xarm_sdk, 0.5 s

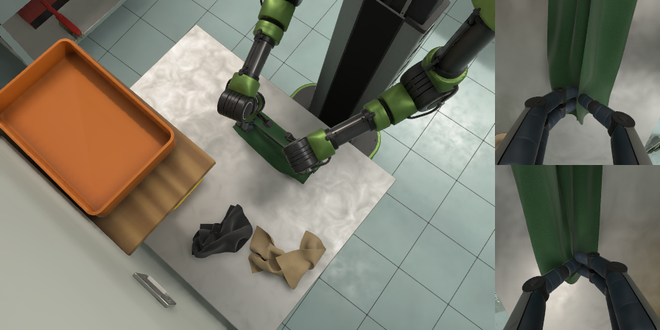R 340 -131 861, 7 0 -100, 100 0 7, 0, tips 0 -7 145, 12 4 146, -12 6 147. L 332 84 861, 6 0 -100, -100 0 -6, 0, tips 0 9 145, 12 -6 146, -12 -6 147. Base. Camera 729 210 2141, -21 -19 -96, -66 75 0
right.set_servo_cartesian([340.3, -131.0, 860.6, 176.1, -0.1, 90.1])
right.set_gripper_position(0)
right.move_thumb(0.0, -6.6, 144.6)
right.move_index(11.5, 4.3, 146.4)
right.move_middle(-11.5, 5.5, 146.5)
left.set_servo_cartesian([331.9, 84.0, 860.7, -176.3, -0.2, -89.8])
left.set_gripper_position(0)
left.move_thumb(0.0, 9.4, 144.9)
left.move_index(11.5, -6.3, 145.9)
left.move_middle(-11.5, -6.3, 146.9)
base.move(0.0, 0.0, 0.0)

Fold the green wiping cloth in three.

right.set_servo_cartesian([316.3, -131.3, 886.6, 172.5, -0.2, 90.1])
right.move_thumb(0.0, 17.2, 130.7)
right.move_index(11.5, -15.0, 136.3)
right.move_middle(-11.5, -14.4, 136.1)
left.set_servo_cartesian([308.6, 84.4, 886.8, -172.8, -0.1, -89.8])
left.move_thumb(0.0, -15.4, 131.0)
left.move_index(11.5, 12.0, 136.3)
left.move_middle(-11.5, 14.1, 135.7)
base.move(0.1, 0.0, 0.0)
